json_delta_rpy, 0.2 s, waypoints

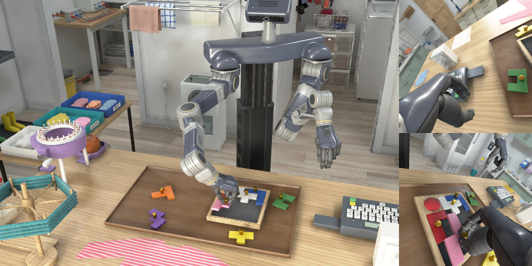R 553 -339 72, -10 4 -99, -9 99 5, 3, tips 15 36 124, 24 52 126, 6 57 125, -10 43 56, -22 42 51. L 522 40 148, 0 0 -100, -99 11 0, 28, tips 15 -25 125, 23 -68 125, 6 -68 125, -10 -40 66, -21 -39 59. Base. Camera 1776 -676 999, -87 18 -46, 21 98 -3

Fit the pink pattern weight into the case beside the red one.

{"right": {"position": {"x": -0.5, "y": -1.7, "z": -14.1}, "rotation": {"roll": -0.6, "pitch": 0.3, "yaw": 2.0}, "grip": 0.00, "thumb": {"thumb_x": 1.3, "thumb_y": 11.7, "thumb_z": -3.8}, "index": {"index_x": -1.6, "index_y": -5.5, "index_z": -2.1}, "middle": {"middle_x": -0.1, "middle_y": -6.0, "middle_z": -2.8}, "ring": {"ring_x": -0.2, "ring_y": 0.3, "ring_z": -0.2}, "little": {"little_x": 0.4, "little_y": 0.0, "little_z": 0.0}}, "left": {"position": {"x": -0.5, "y": -0.1, "z": 0.3}, "grip": 0.30, "thumb": {"thumb_x": 0.0, "thumb_y": 0.3, "thumb_z": 0.1}, "index": {"index_x": 0.0, "index_y": -0.2, "index_z": 0.0}, "middle": {"middle_x": 0.0, "middle_y": -0.2, "middle_z": 0.1}, "ring": {"ring_x": 0.0, "ring_y": 0.0, "ring_z": -0.1}, "little": {"little_x": 0.2, "little_y": -0.2, "little_z": 0.0}}, "base": {"forward": -0.1, "left": 0.3, "turn_left": 0.0}}
